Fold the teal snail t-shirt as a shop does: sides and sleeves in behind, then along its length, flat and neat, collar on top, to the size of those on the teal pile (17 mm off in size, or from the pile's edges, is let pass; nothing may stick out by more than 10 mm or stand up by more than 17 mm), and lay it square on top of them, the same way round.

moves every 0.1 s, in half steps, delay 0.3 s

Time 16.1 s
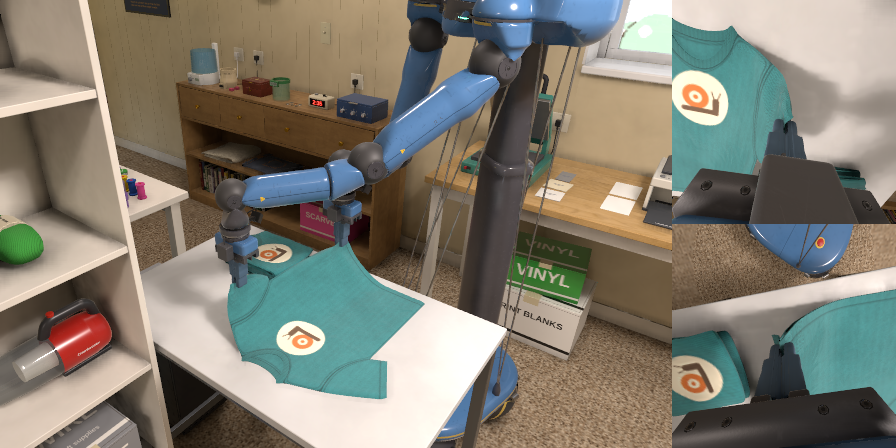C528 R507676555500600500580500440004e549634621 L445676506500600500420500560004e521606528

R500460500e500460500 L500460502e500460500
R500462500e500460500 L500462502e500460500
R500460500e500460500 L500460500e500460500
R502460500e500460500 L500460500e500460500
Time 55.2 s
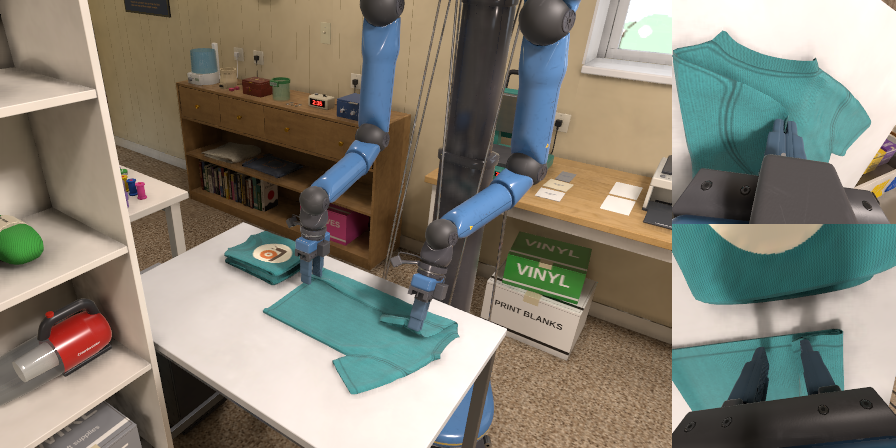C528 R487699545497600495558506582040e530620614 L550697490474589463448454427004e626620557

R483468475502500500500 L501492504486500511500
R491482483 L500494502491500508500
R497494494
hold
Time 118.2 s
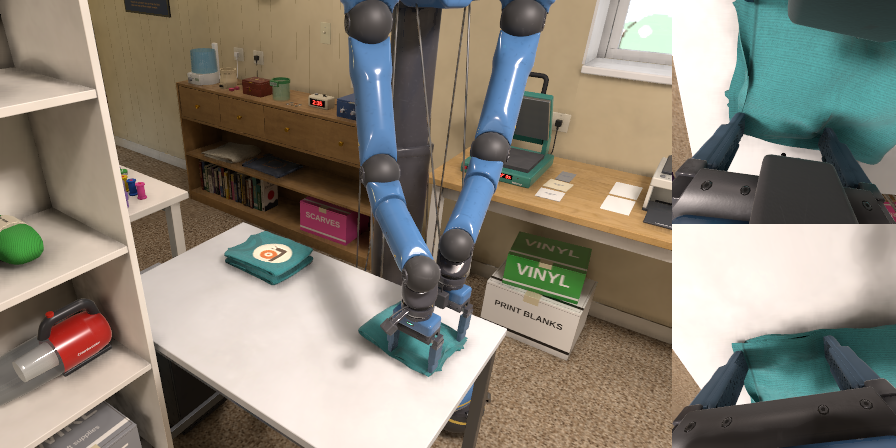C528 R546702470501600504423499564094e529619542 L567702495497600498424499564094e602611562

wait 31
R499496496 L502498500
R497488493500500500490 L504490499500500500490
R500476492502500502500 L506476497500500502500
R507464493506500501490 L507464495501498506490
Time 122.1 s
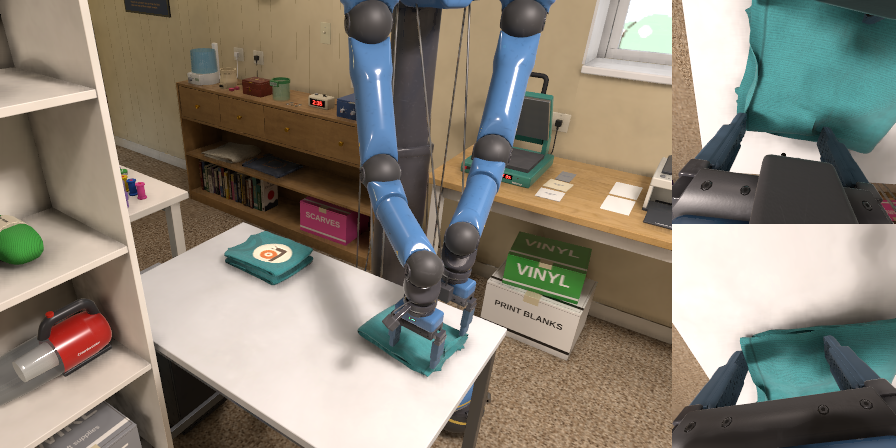C528 R547696468501600506423496564091e529619541 L569696494494600499423496564084e604613565

R512490490 L512492490
hold
hold
hold
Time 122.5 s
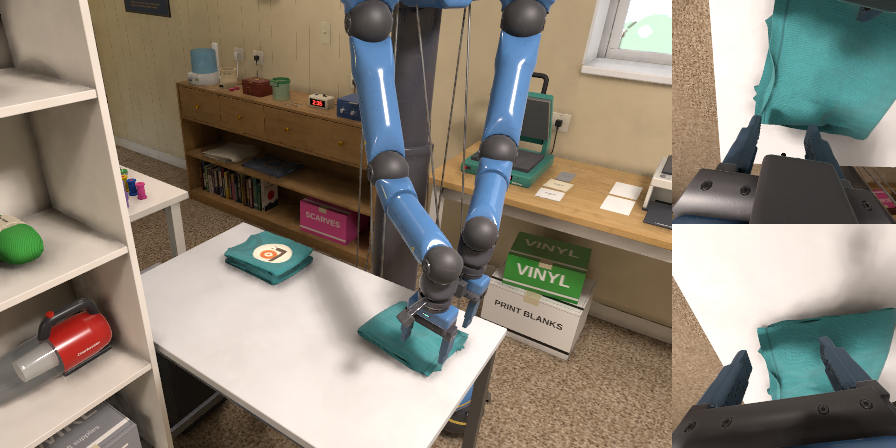C528 R551690465495599511424489564084e533614534 L573690491488599503424490564056e607613563

hold
hold
hold
hold
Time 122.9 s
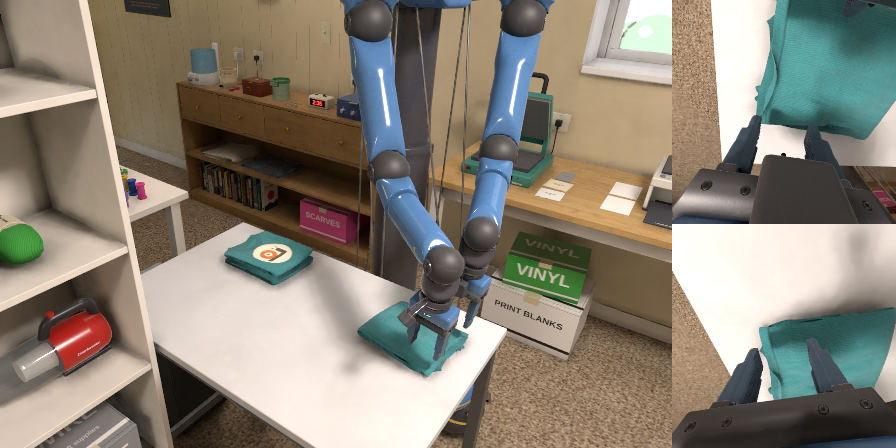C528 R551690465496599511424490564056e533614533 L573690491489599503424490564056e607613562

R500508498498500500496 L502506500500500500496
R497516496498502500500 L504514499500502498500
R497520494 L506520499
R498522490498502498500 L508524499500502498500
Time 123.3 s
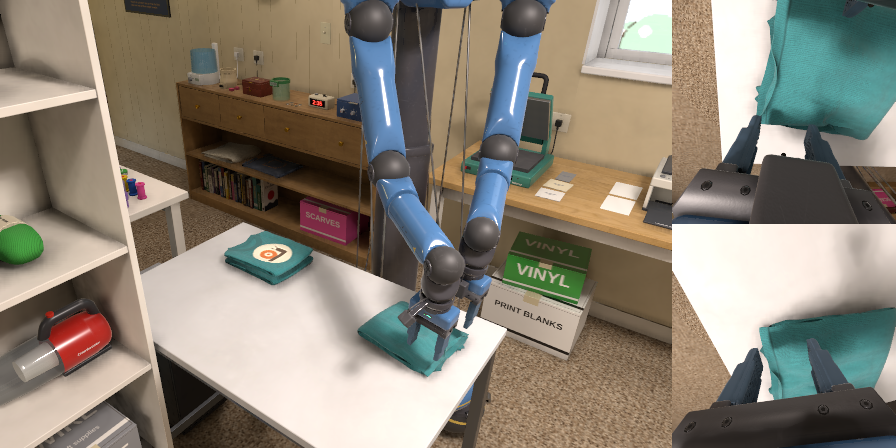C528 R551690464496599511424490564056e533614533 L573690491489599503424490564056e607613562

R498526490 L509528496500502498500
R498528490498502500500 L507528497500502498500
R498526490498502500500 L507526497500502498500
R499524492498502498500 L507524497500502498500
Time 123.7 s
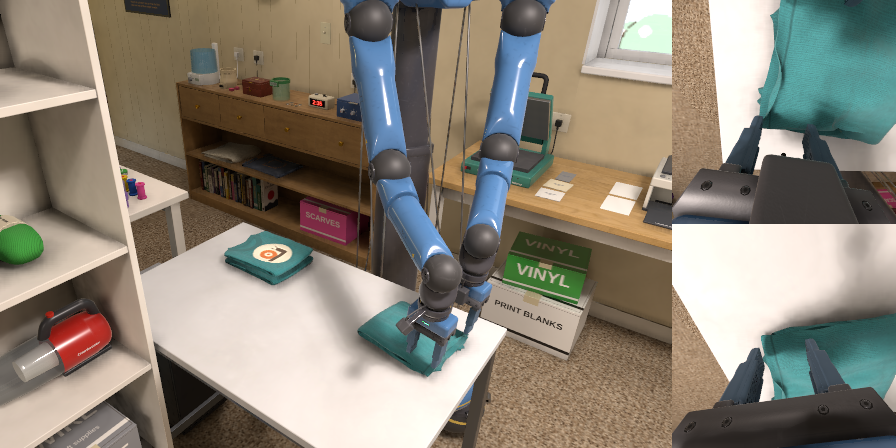C528 R551695463496599510424491565052e534613531 L575695490490599503424491565052e607611560

R499520494498502498500 L506520497
R499516494 L504516499500502498500
R499508496 L504508501
L502502502
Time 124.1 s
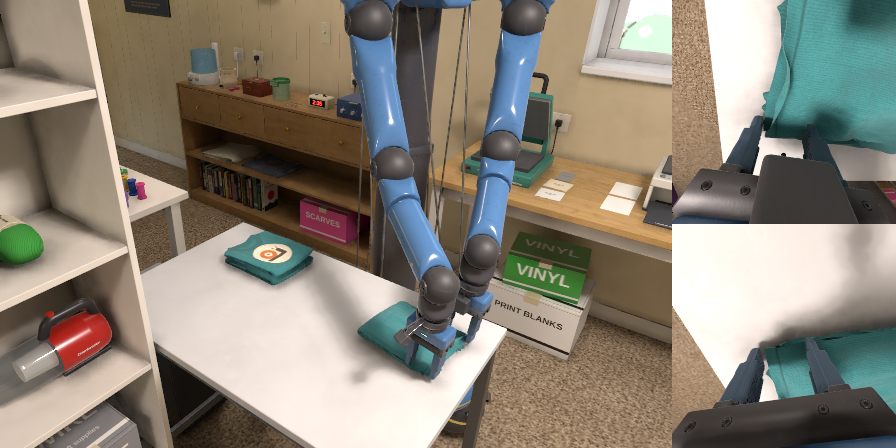C528 R550701461497600509425492566052e534609527 L576701489492600503425492566052e606608556

R500502500
hold
hold
hold
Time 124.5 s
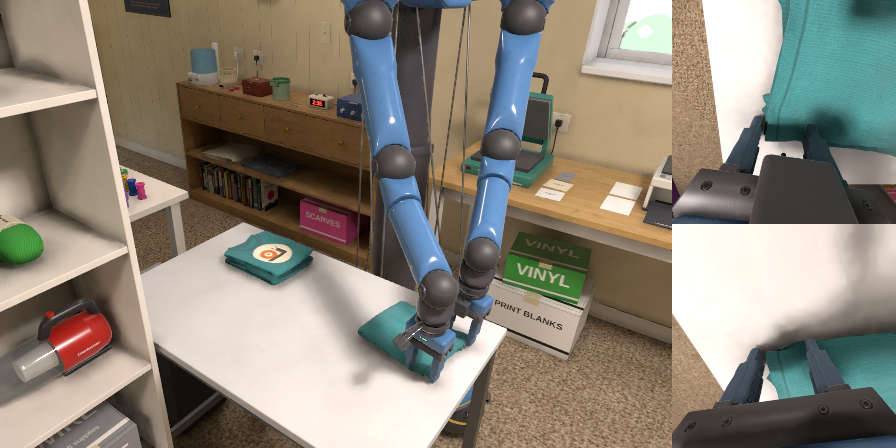C528 R550703460497600508426492566052e535607524 L577702489492600503426492567052e605607554

R498502502498500498494 L498500500498500498494
R494500503495500495488 L494500503495500495490
R495500505492500491500 L495500505492500491490
R495500507490500490488 L493498505490500490490
R493498505490500488500 L495498505490500488500
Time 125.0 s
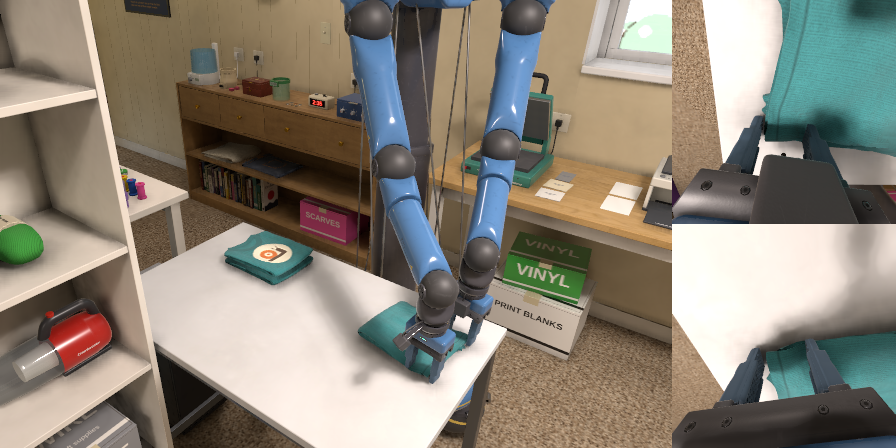C528 R550703460497600508426493566052e535608525 L577702489493600502426493567052e605607555

R493500505487500486494 L495498505489500486490
R495502505487500486500 L494500503490500488490
R495500505492500489493 L494500503490500490490
R493502505495500495500 L495502505
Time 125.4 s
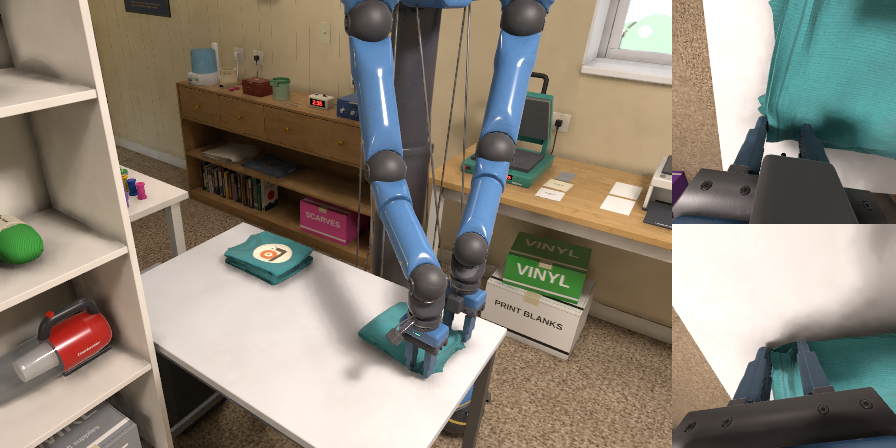C528 R549702461504600501425503566033e531614533 L576702490500600495425503567041e604611560

R495504505498500498493 L495502505498500498492
R495504505502502502500 L495504505502500502500
R493504505505502503493 L495504505505500503493
R493504505505500505493 L495504505505500507493
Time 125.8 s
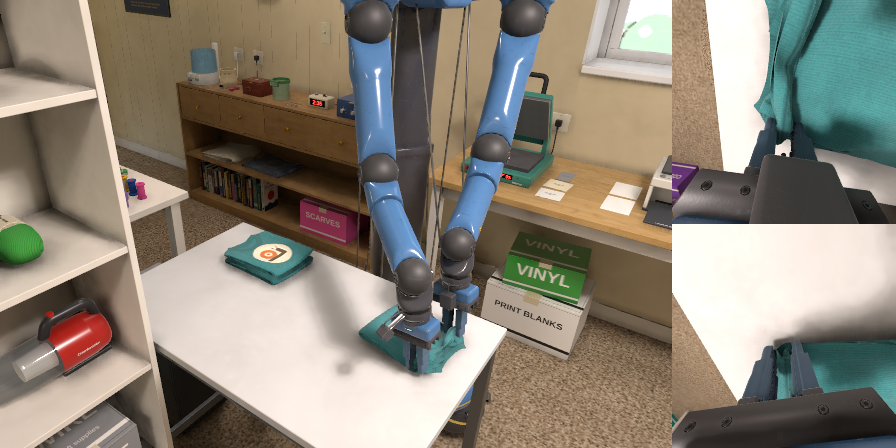C528 R548702462512599494426513566021e528618540 L574702491507599489426513566022e603613564

R493504505507500507500 L495504505508500509500
R497504505505500507500
L498504502
hold
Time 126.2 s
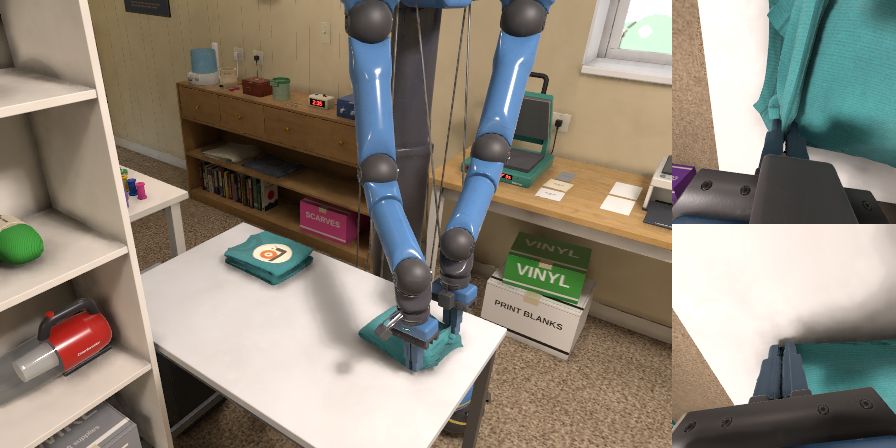C528 R546702463509599496426510567006e528618540 L573702492504599491426509566008e603613564

hold
hold
R498492502502500498500 L496492503
R497480505 L496482503498502500500
R495472505502500498500 L495474505
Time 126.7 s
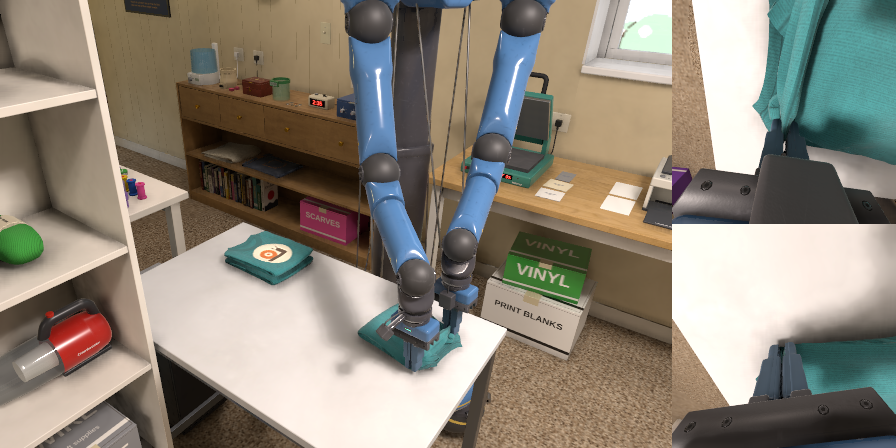C528 R546702463506600498426506567006e528618539 L573702493502600493425506566008e603612564

R493468507 L493468507498500500500
R491466508499500496500 L491464508
R490468510501500496500 L492468510496500501500
R489472508 L491472508
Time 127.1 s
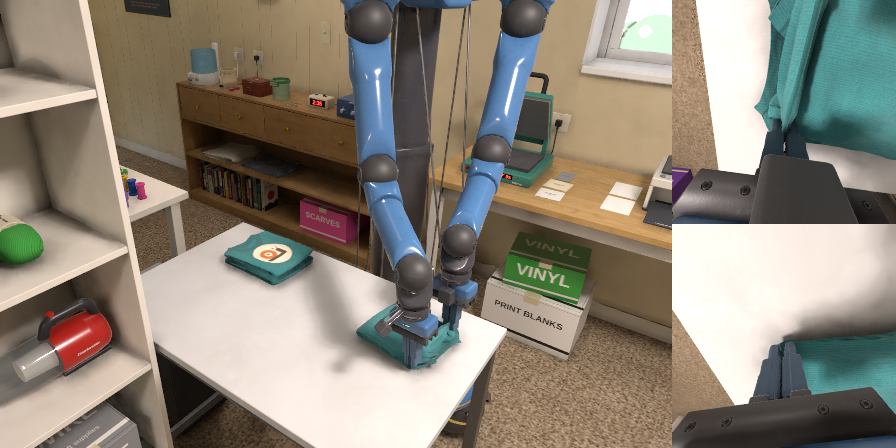C528 R545698464508600499426506567006e528619541 L572698493502600492426507567008e604615567

R492478510500498498500 L491478508498500500500
R495488507 L495486505
L498496502
hold
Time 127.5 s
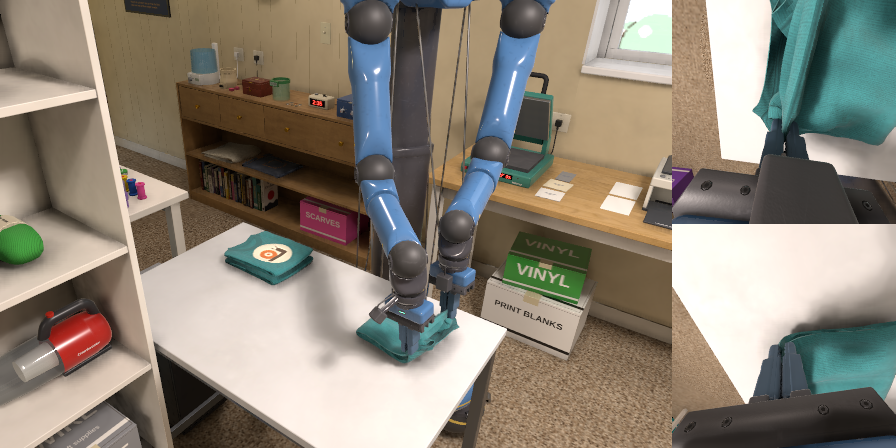C528 R543691466510599500426508567006e526620544 L570691495502599489426508567008e605617571

hold
hold
hold
R503508495 L504510497
R509518492500502502500 L509520492502500500500
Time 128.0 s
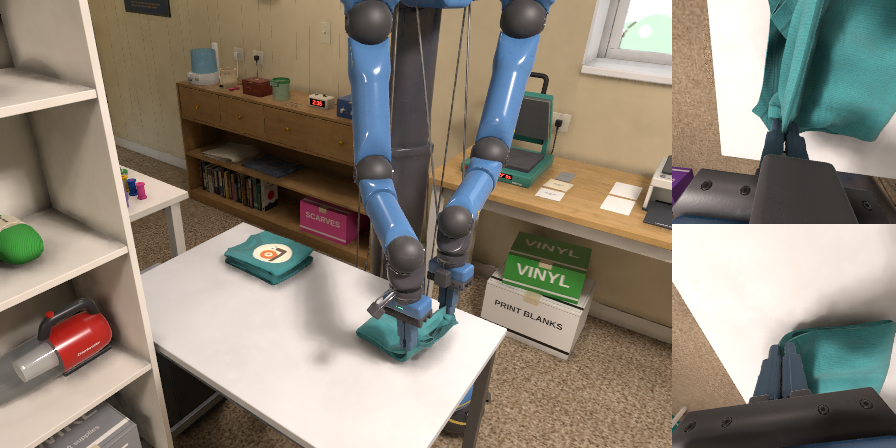C528 R543690467511599499426509566006e525621546 L569690496502599489426509567008e605618572

R512526490501502504500 L510526490504500501500
R512530490503500506500 L510528490507500503500
R511532492503500507500 L511532492507500503500
R507530493501500508500 L509530492505500503500
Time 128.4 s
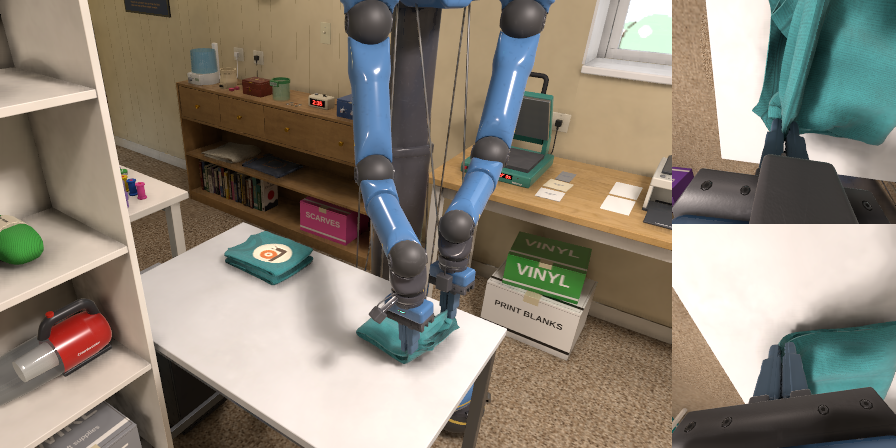C528 R544693466510600499426508567006e526620544 L571693495502600490426508567008e605617571

R505528495501500506500 L506528497505500505500
R506524497503500506510 L504522497507500505508
R505512495503500506500 L506514497505500503500
R507504495503500506520 L507506495503500504518
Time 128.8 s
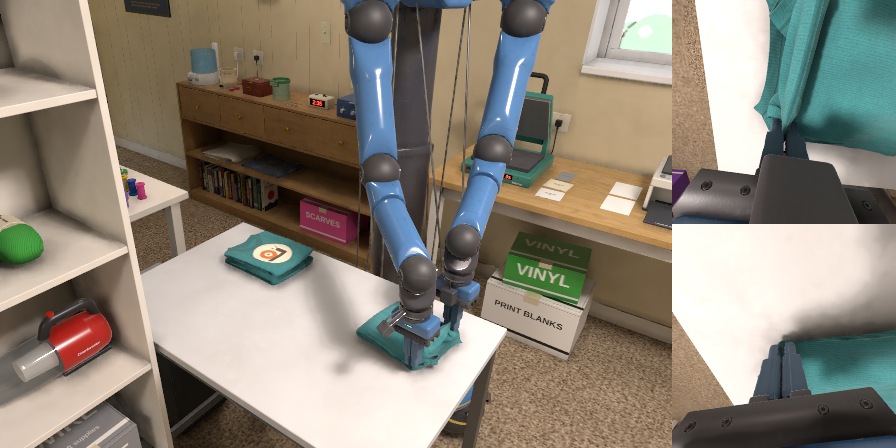C528 R546700464505600502426502567006e529617538 L573700493499600495426503567008e604614565

R509502494503500504500 L509502494505500503500
R509502492503500504530 L511502492505500503522
R509502492505500505500 L509502492503500506500
R509502494505500505515 L509502494503500506509
